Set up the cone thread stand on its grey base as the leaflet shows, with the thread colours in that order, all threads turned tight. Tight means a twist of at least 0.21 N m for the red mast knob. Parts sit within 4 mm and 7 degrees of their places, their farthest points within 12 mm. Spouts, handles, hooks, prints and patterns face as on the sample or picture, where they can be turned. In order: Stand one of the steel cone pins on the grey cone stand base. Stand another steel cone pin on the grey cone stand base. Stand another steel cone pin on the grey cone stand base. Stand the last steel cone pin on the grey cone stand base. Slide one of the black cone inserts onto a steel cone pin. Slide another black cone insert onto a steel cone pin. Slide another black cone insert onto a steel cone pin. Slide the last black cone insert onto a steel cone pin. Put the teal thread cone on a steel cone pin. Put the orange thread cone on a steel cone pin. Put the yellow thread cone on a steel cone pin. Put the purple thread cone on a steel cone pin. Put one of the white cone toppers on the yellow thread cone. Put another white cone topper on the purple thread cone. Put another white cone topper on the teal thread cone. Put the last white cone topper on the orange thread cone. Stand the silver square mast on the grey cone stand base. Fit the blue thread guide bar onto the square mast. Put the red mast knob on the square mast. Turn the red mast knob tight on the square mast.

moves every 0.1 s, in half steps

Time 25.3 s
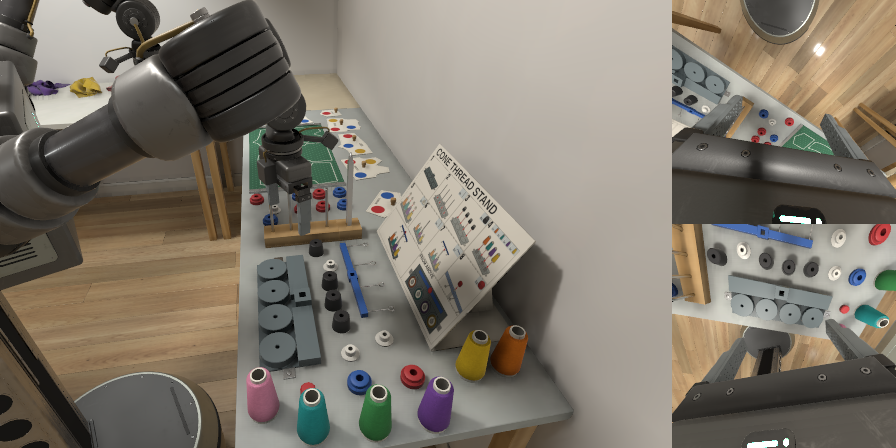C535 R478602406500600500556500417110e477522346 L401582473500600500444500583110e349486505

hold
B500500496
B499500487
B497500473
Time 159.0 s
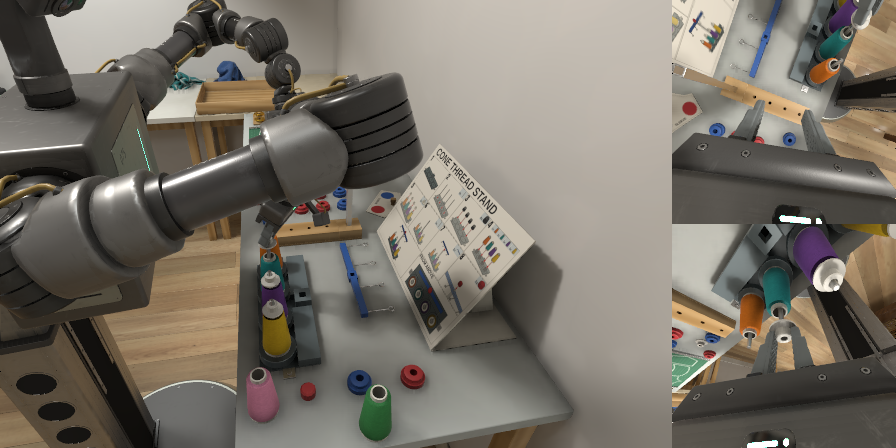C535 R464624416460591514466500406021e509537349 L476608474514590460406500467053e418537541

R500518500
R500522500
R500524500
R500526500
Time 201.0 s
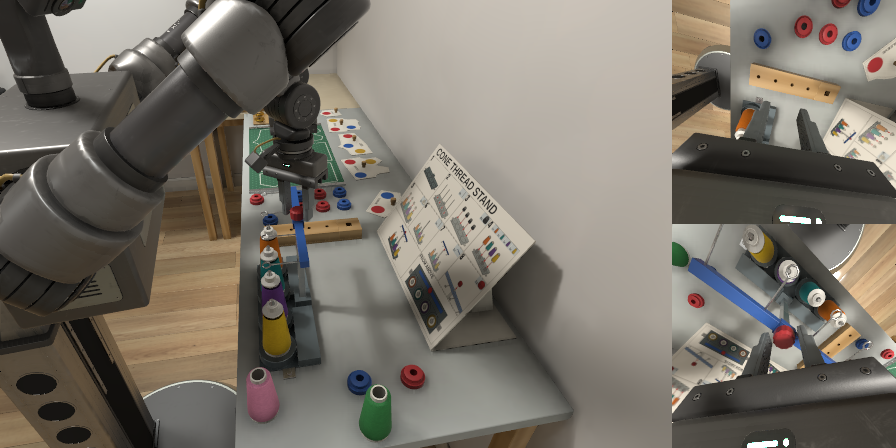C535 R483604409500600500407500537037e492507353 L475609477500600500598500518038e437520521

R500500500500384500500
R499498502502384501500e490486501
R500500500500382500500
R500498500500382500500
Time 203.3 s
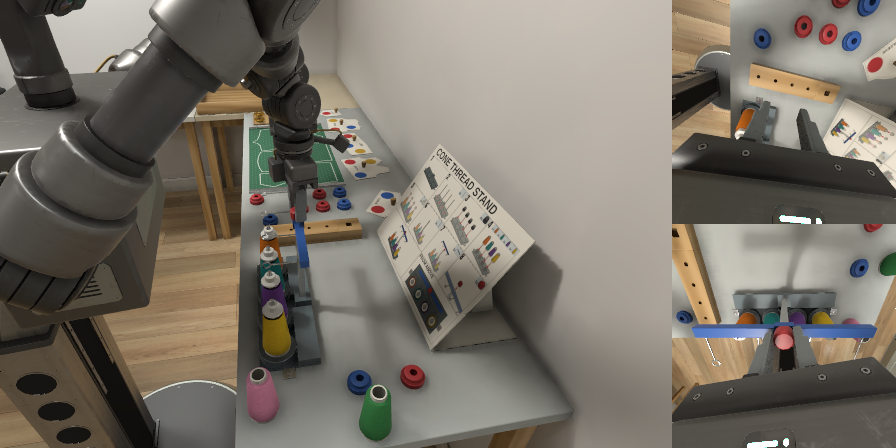C535 R483604409500600500531500405027e486500354 L475609477500600500598500518038e437520521

R500500500500614500500e509510497
R500500500500616500500
R500500500500616500500
R500500500500618500500
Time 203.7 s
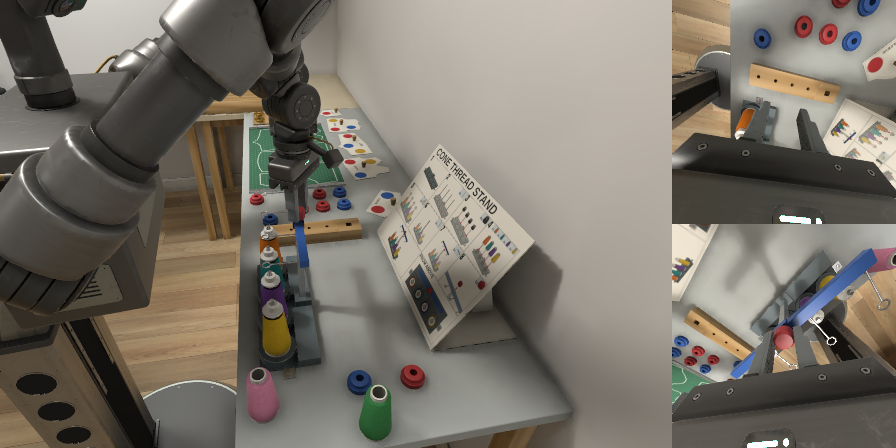C535 R483604409500600500454500411027e488503353 L475609477500600500598500518038e437520521

R500500500500618500500e508508498
R500500500500616500500
R500500500500616500500
R500500500500614500500
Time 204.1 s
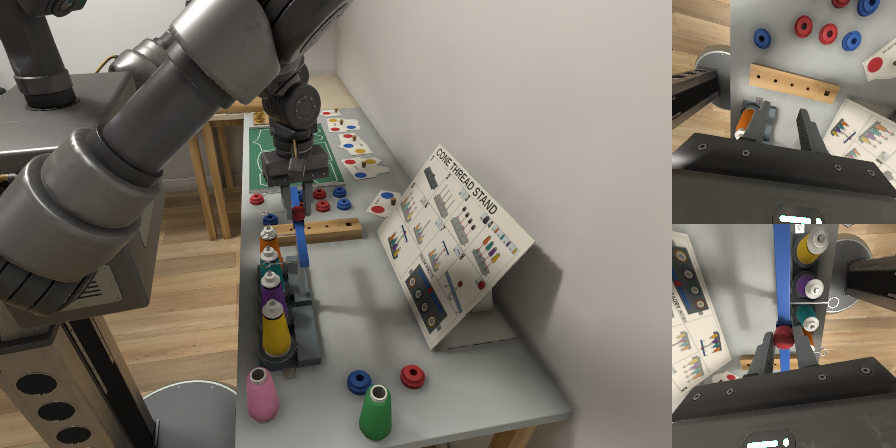C535 R483604409500600500404500473027e490505353 L475609477500600500598500518038e437520521

R500500500500616500500e509510497
R500500500500618500500
R498500499500616500500
R500500500500614500500e508508498
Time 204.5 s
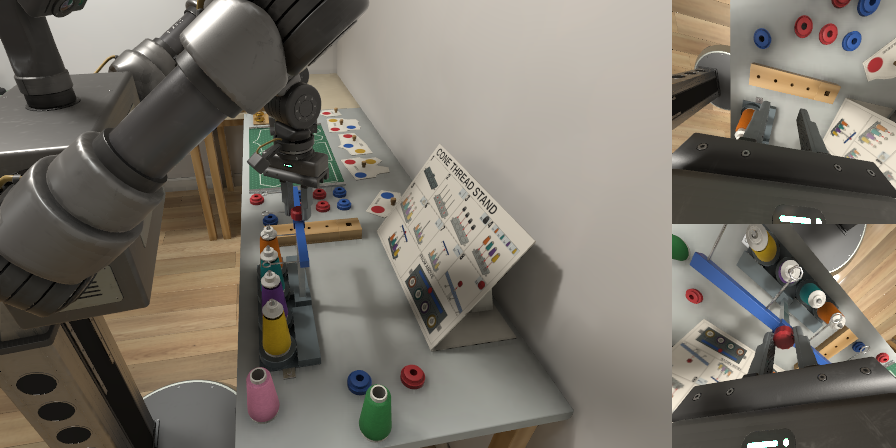C535 R483604409500600500414500551027e492508353 L475609477500600500598500518038e437520521

R500500500500616500500
R500500500500618500500
R500500500501618498500
R500500500500616500500e508510498
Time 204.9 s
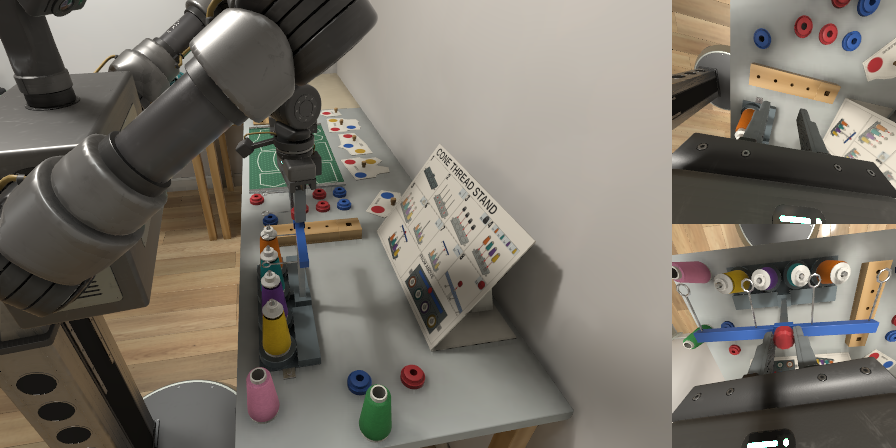C535 R483604409500600500478500598027e494510352 L475609477500600500598500518038e437520521

R500500500500616500500
R498500499500616500500
R498500499500616500500
R500500500500616500500e506508499
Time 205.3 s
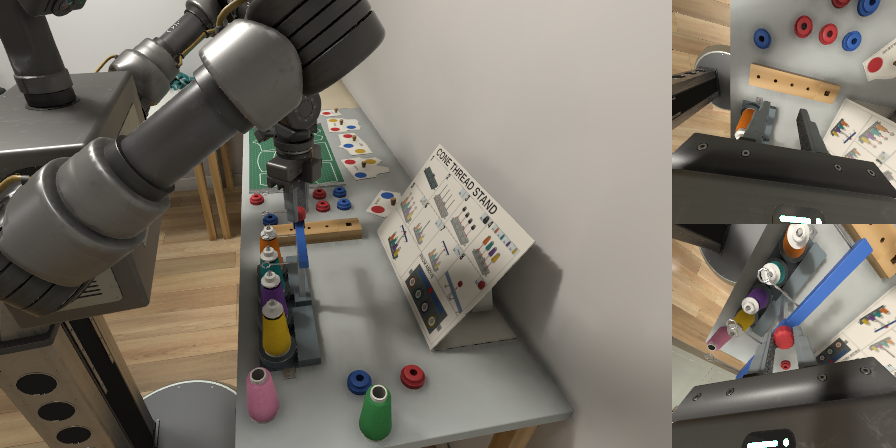C535 R483604409500600500556500583027e496512352 L475609477500600500598500518038e437520521

R500500500500616500500
R499500502500616500500
R499500502500616500500
R500500500500616500500e507510500
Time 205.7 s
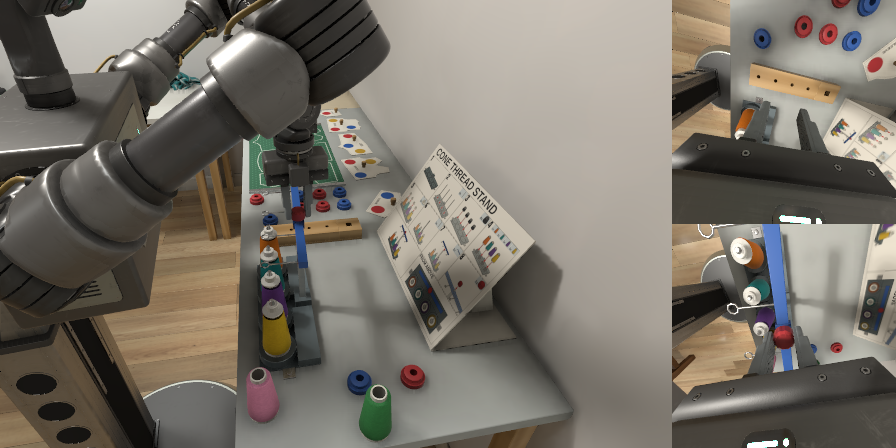C535 R483604409500600500599500517027e498515352 L475609477500600500598500518038e437520521

R500500500500616500500
R500500500500608500510
R500500500500572500500
R500500500500530500500
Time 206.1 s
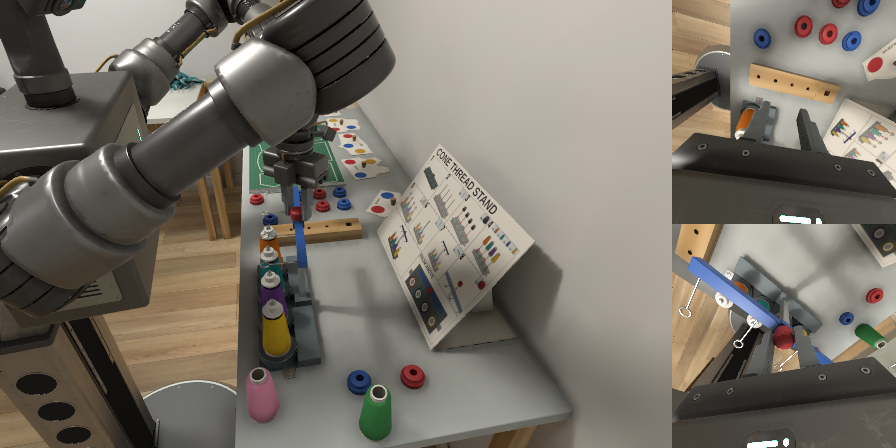C535 R483604409500600500586500449036e499517352 L475609477500600500598500518038e437519521

hold
R498500499500492500500
R498500499500454500500e493490500
R500500500500412500500
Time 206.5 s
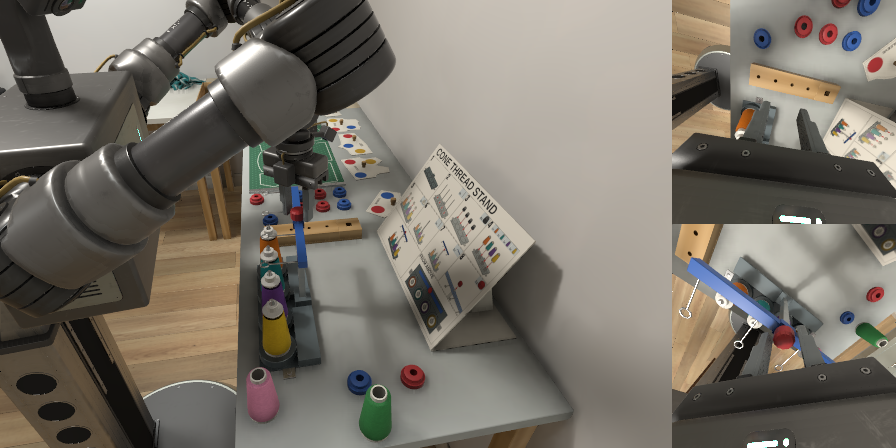C535 R483604409500600500590500457037e499516352 L475609477500600500598500518038e437520521

R500498500500388500500
R500500500500384500500
R500500500500382500500e490486501
R498500499500382500500
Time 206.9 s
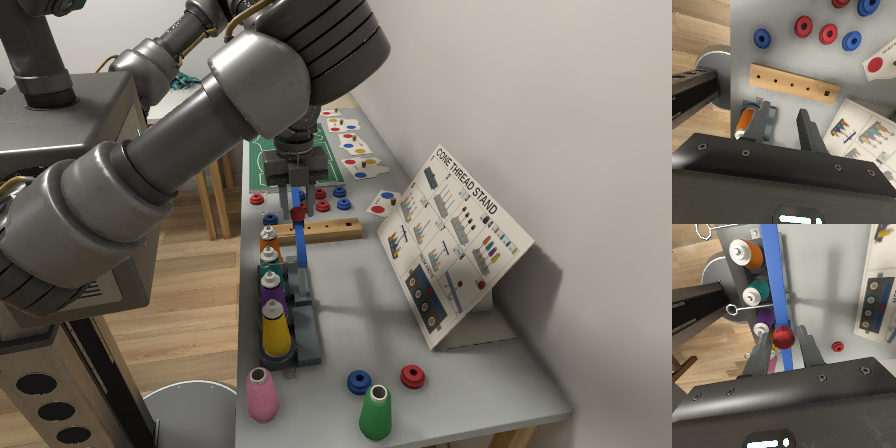C535 R483604409500600500594500535037e497514352 L475609477500600500598500518038e437520521

R498498499500382500500
R498500499500384500500e491486499
R500500500500382500500
R500500500500382500500
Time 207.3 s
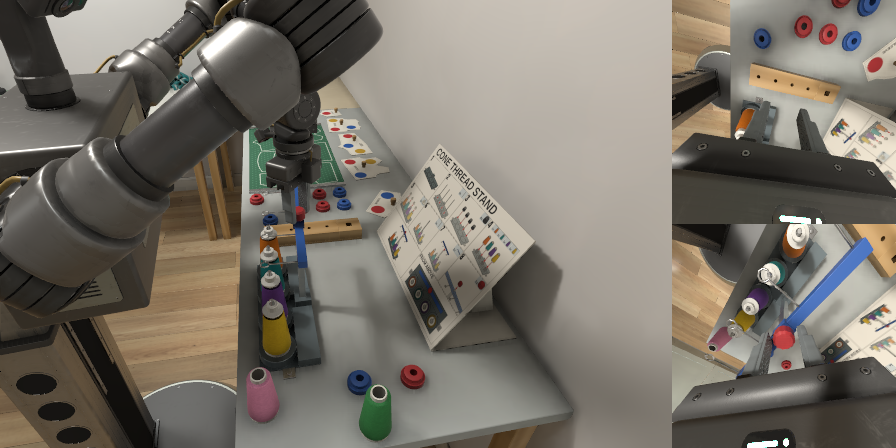C535 R482604409500600499538501592037e495511352 L475609477500600500598500518038e437520521

R500498500502384501500
R501500498502384501500e491486499
R501500498500384500500
R500500500501382498500
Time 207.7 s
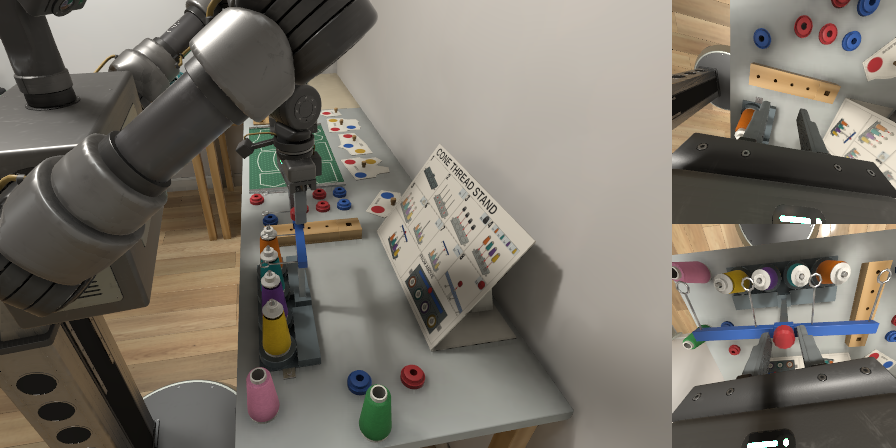C535 R483604409500600500459500591037e494509353 L475609477500600500598500518038e437519521

R499500502500382500500
R500498500500382500500e487486501
R500498500500382500500
R500500500500384500500
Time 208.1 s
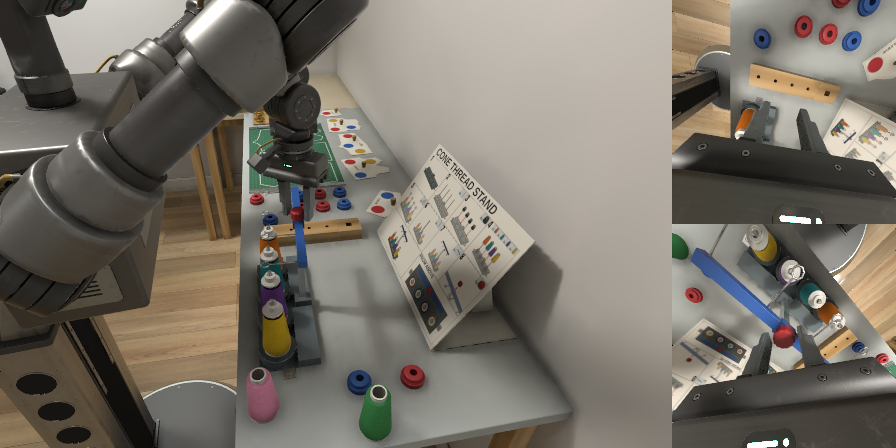C535 R483604409500600500405500532037e492507353 L475609477500600500598500518038e437520521

R500500500500382500500e489488502
R500500500500382500500
R500500500500382500500
R498500499500382500500e489488502
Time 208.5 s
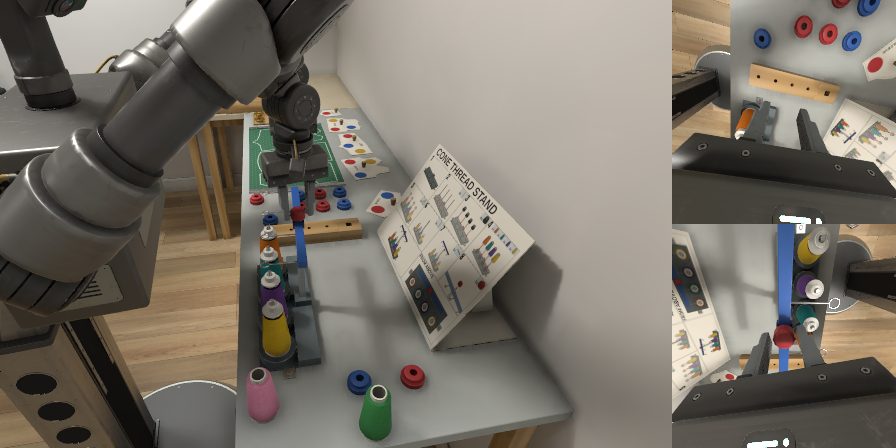C535 R483604409500600500412500453037e490505353 L475609477500600500598500518038e437520521

R501500498500382500500
R500498500500382500500
R500498500500382500500e488488504
R500500500499384502500
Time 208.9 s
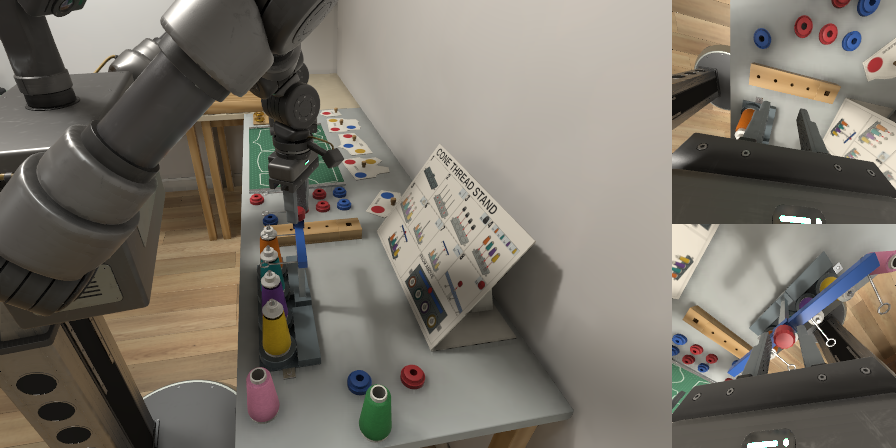C535 R483604409500600500475500403037e487502354 L475609477500600500598500518038e437520521

R500500500499384502500
R500500500500390500500e488488504
R500500500500426500500
R498500499
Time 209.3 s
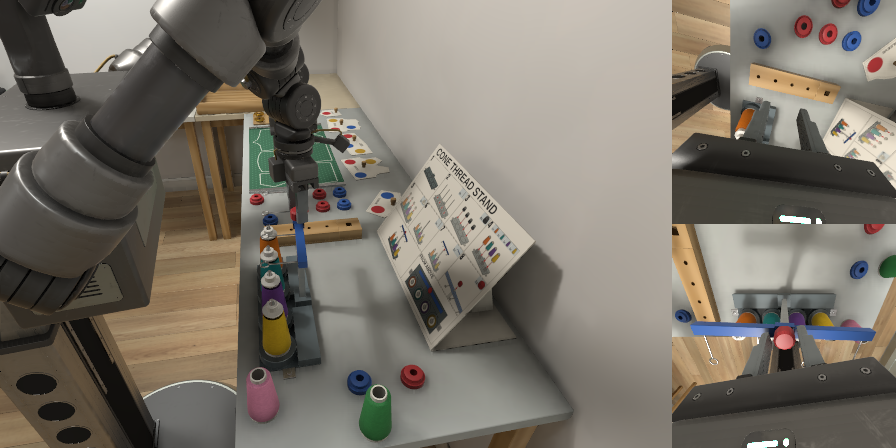C535 R483604409500600500544500410037e485500355 L475609477500600500598500518038e437519521

hold
R500500500500500500464
hold
hold
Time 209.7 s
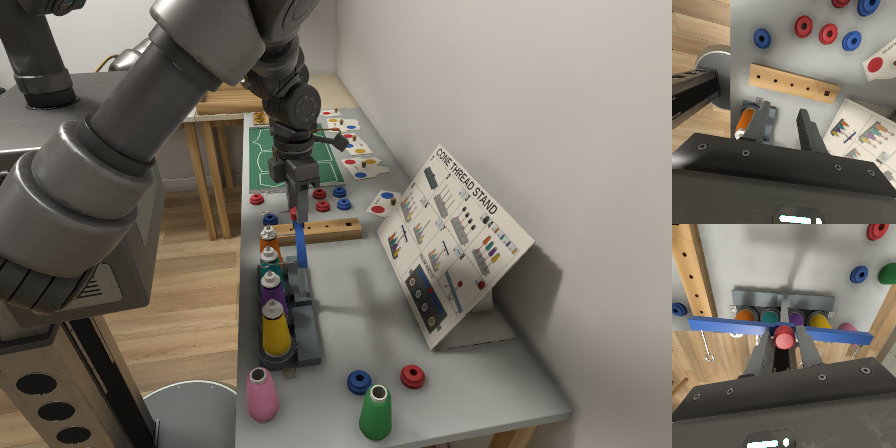C535 R483604409500600500546500411027e485500355 L475609477500600500598500518038e437519521

hold
hold
hold
R500500500500546500500
R500500500500592500500
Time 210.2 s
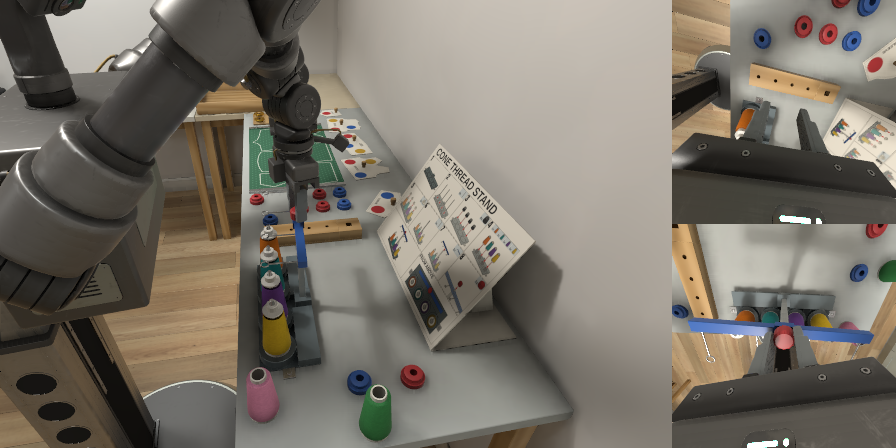C535 R483604409500600500537500407027e485500355 L475609477500600500598500518038e437519521

R501500498500616500500e512510493
R500500500500618500500
R500500500501618498500
R498500499501618498500e509510497
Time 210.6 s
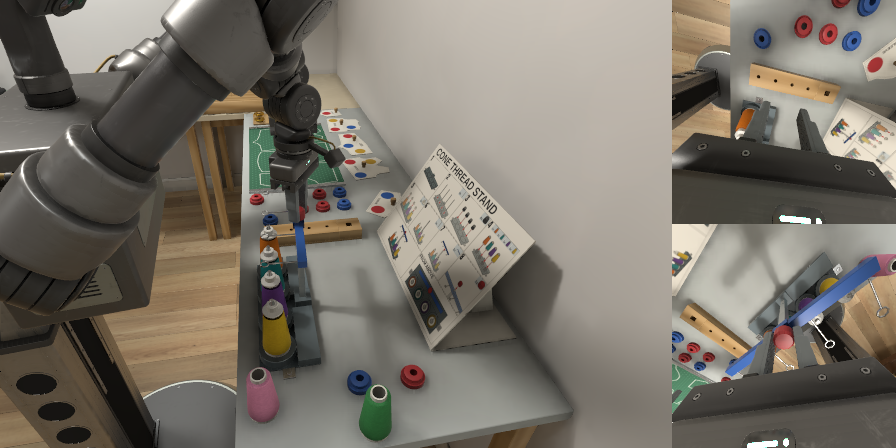C535 R483604409500600500458500409027e488503354 L475609477500600500598500518038e437520521

R500500500500618500500
R500500500500618500500
R500500500500618500500e509510497
R500500500500618500500
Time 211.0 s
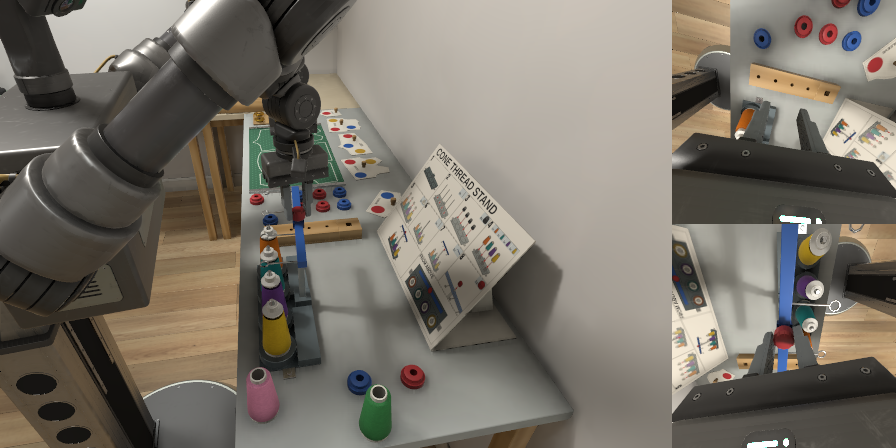C535 R483604409500600500405500469027e490505353 L475609477500600500598500518038e437520521

R500500500500616500500
R500500500500618500500
R500500500500616500500e508508498
R500500500500618500500
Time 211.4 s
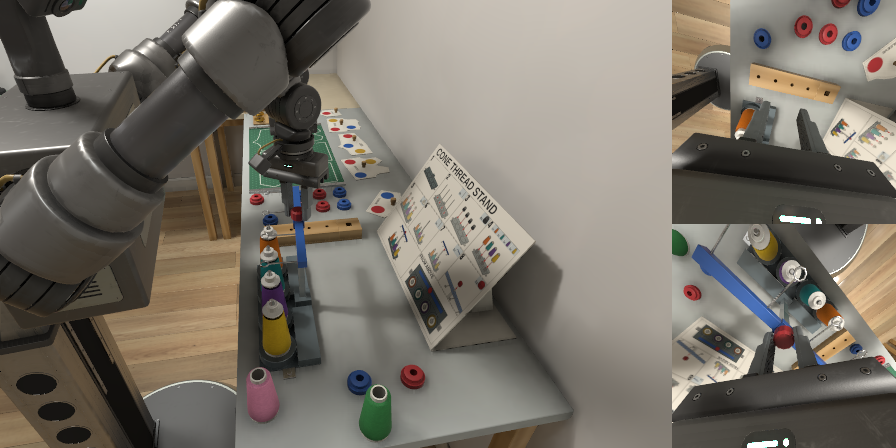C535 R483604409500600500412500548027e492508353 L475609477500600500598500518038e437520521

R500500500500618500500
R500500500500618500500
R500500500500618500500e508510498
R498500499500616500500
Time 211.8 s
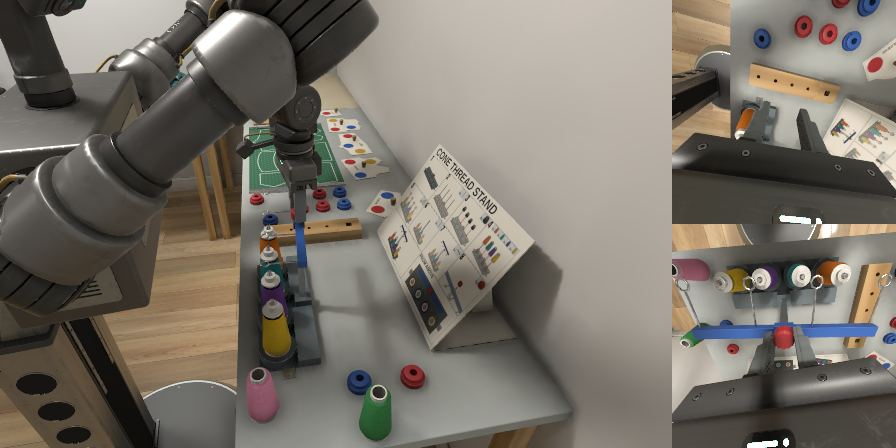C535 R483604409500600500476500597027e495510352 L475609477500600500598500518038e437519521

R498500499500618500500
R500500500500618500500e507510500
R500500500500618500500
R500500500500618500500
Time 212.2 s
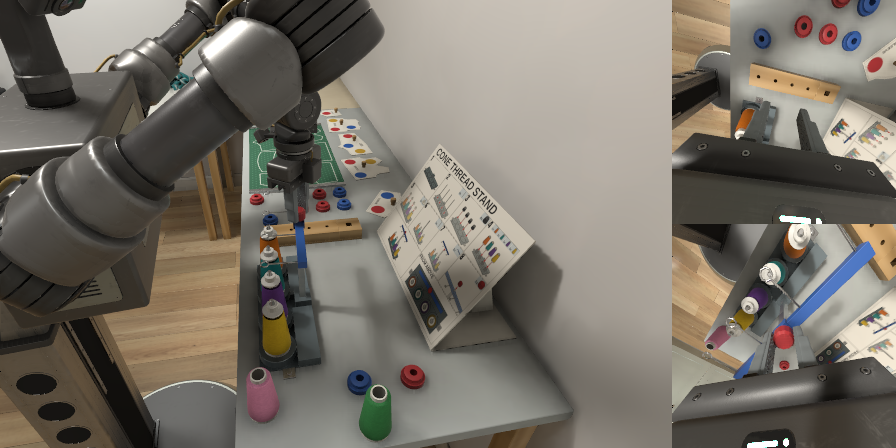C535 R483604409500600500554500584027e496512352 L475609477500600500598500518038e437519521

R500500500500618500500
R500500500500618500500e506510499
R500500500500618500500
R500500500500616500500
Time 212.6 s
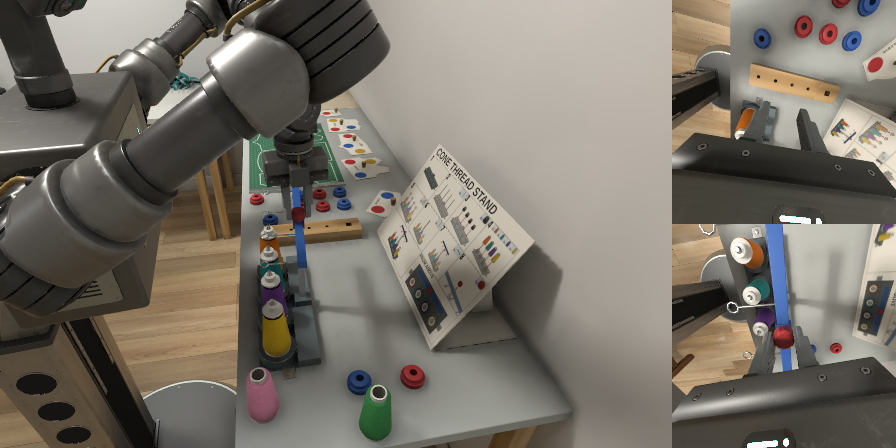C535 R483604409500600500598500518027e498515352 L475609477500600500598500518038e437520521

R500500500500618500500
R500500500500610500510e504508501
R500500500500572500500
R498500499500530500500
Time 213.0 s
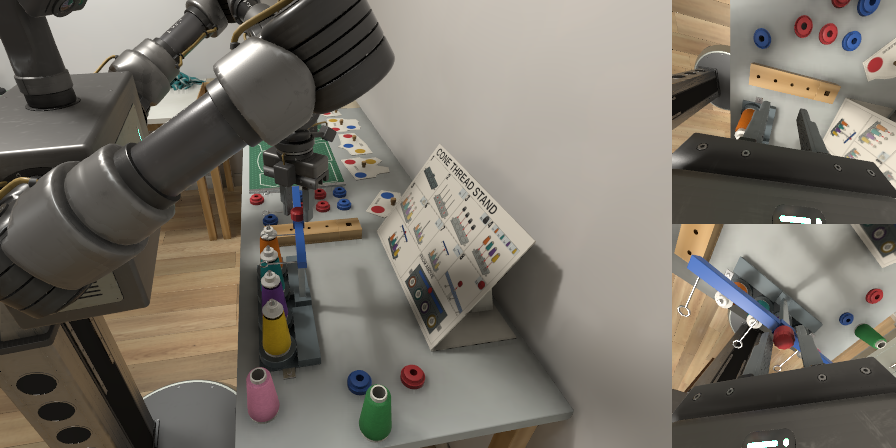C535 R483604409500600500586500450037e499516352 L475609477500600500598500518038e437520521

hold
R500500500500492500500
R500500500500454500500
R500500500500412500500
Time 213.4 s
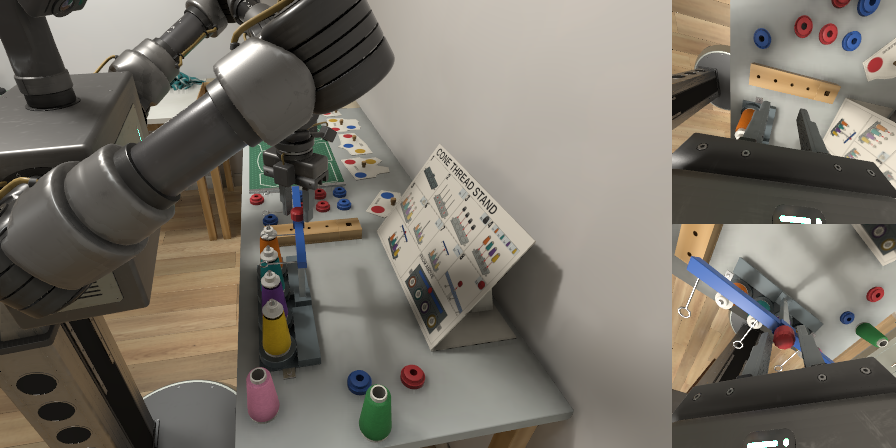C535 R483604409500600500590500457037e499516352 L475609477500600500598500518038e437520521

R498500499500388500500e493486500
R500500500500382500500
R500498500500382500500
R500498500500384500500
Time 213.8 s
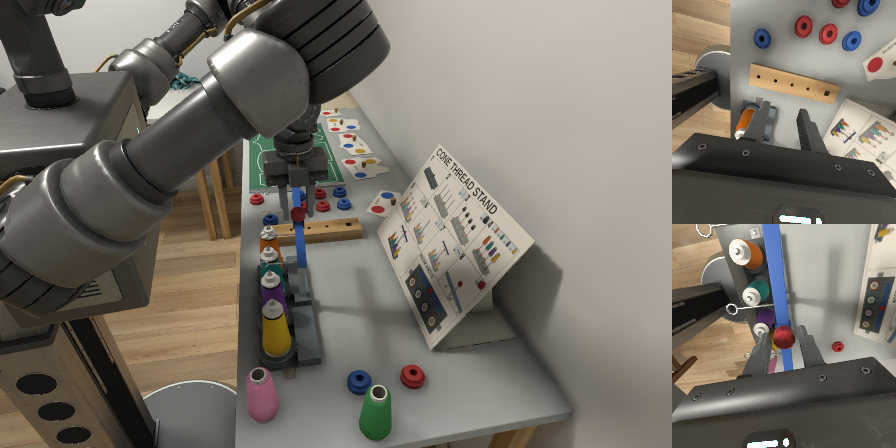C535 R483604409500600500594500534037e498514352 L475609477500600500598500518038e437519521

R500500500500382500500e488484499
R500500500500382500500
R498500499500382500500
R498498499500382500500
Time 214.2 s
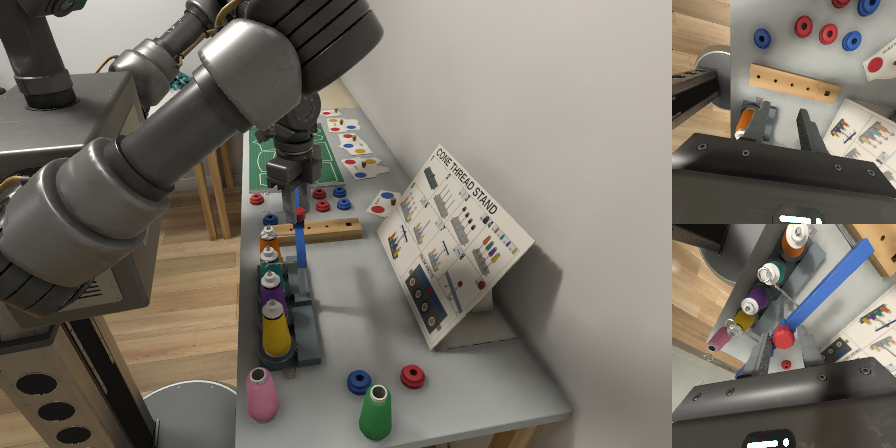C535 R483604409500600500539500592037e496512352 L475609477500600500598500518038e437520521

R500500500500382500500e490486501
R500500500500382500500
R500500500500384500500
R500498500500382500500e491486499
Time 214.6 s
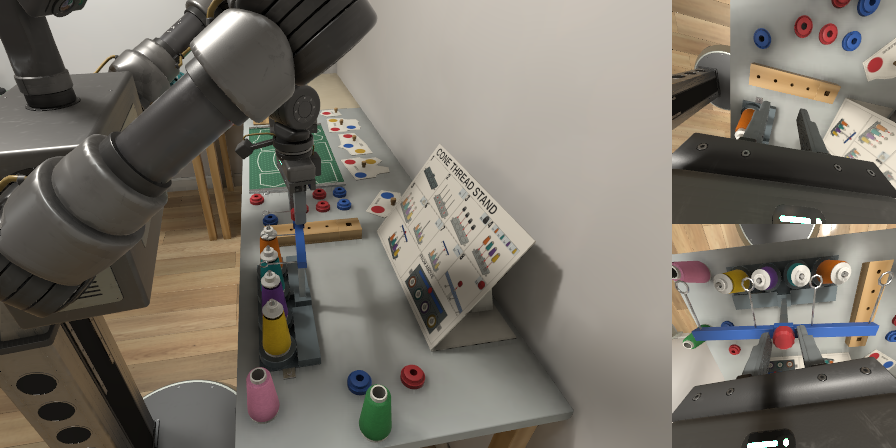C535 R482604409500600500459500591037e494509353 L475609477500600500598500518038e437520521

R501500498500384500500
R500500500500382500500
R500500500500384500500e490486501
R500498500500384500500
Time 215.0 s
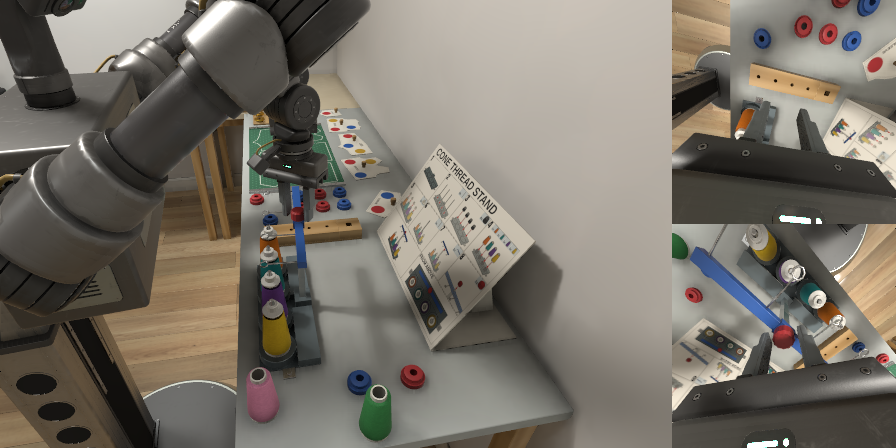C535 R483604409500600500405500533037e492507353 L475609477500600500598500518038e437519521

R500500500500382500500
R498500499500382500500e489488502
R500500500500382500500
R500498500500382500500
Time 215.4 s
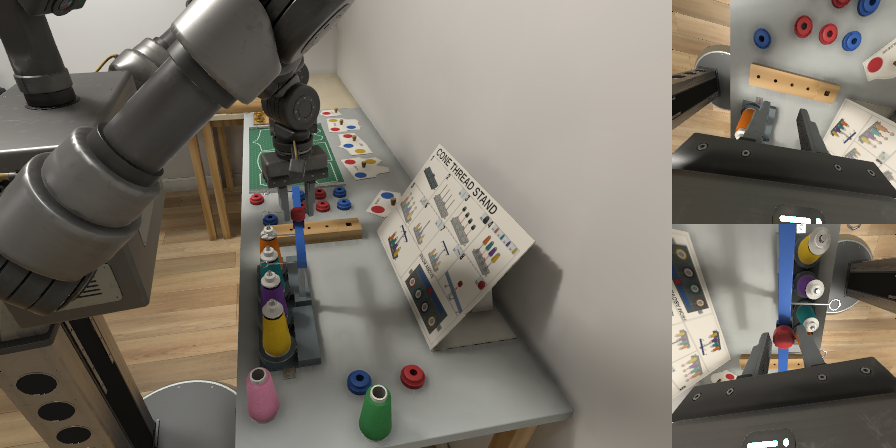C535 R483604409501600500412501453037e490504353 L475609477500600500598500518038e437519521

R500500500499382502500e489488502
R500500500499382502500
R500500500500382500500
R500500500500382500500
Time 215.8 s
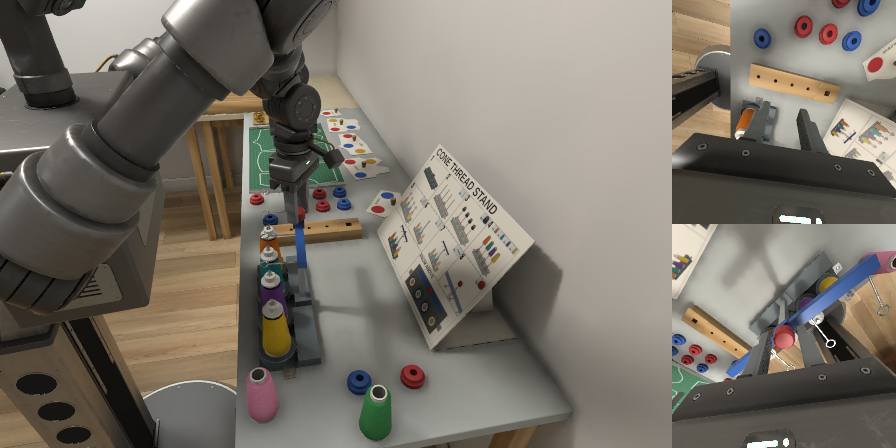C535 R483604409500600500475500403037e488502354 L475609477500600500598500518038e437519521

R498500499500384500500e486486503
R500498500500392500500
R500498500500428500500
hold
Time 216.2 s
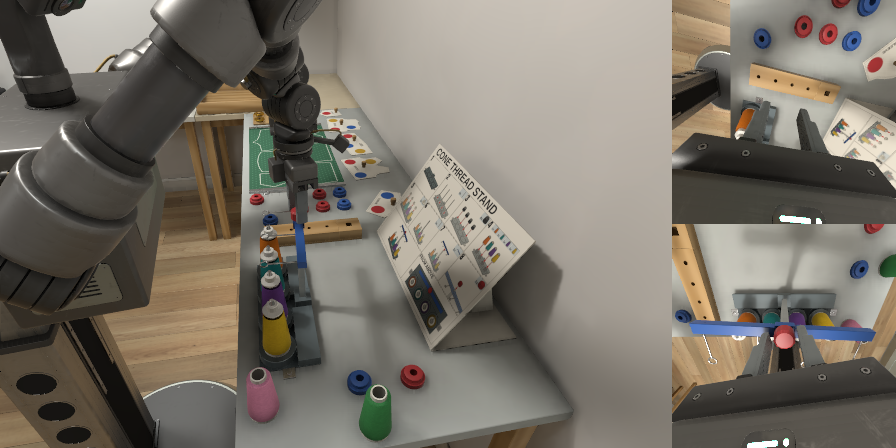C535 R483604409500600500543500410037e485500355 L475609477500600500598500518038e437519521

hold
R501500498500500500464
hold
R498500499
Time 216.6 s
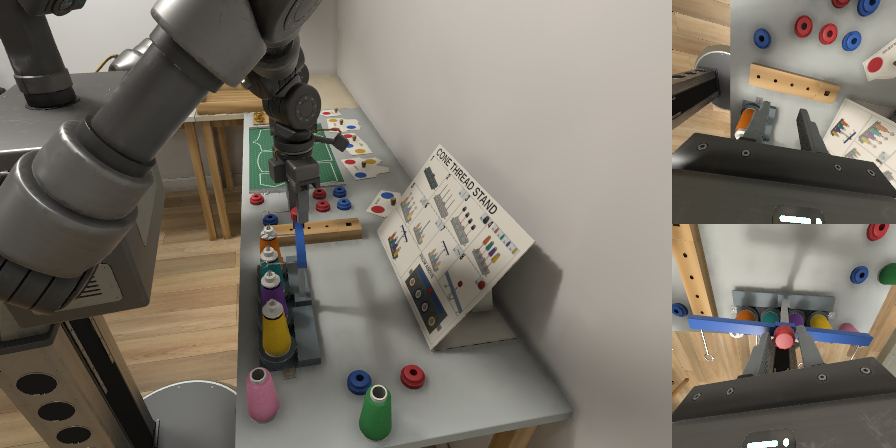C535 R483604409500600500546500411028e485500355 L475609477500600500598500518038e437519521

hold
hold
hold
R500500500500546500500
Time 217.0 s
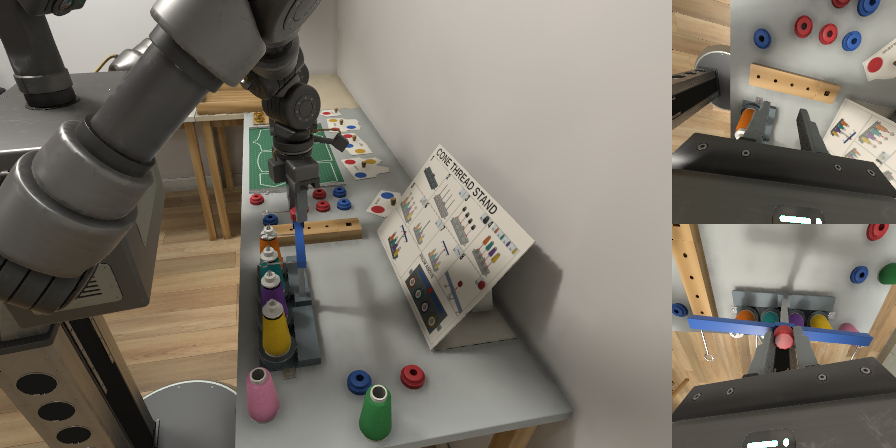C535 R483604409500600500544500410027e485500355 L475609477500600500598500518038e437519521

R500500500500592500500
R500500500500614500500e509510497
R500500500500616500500
R500500500500618500500
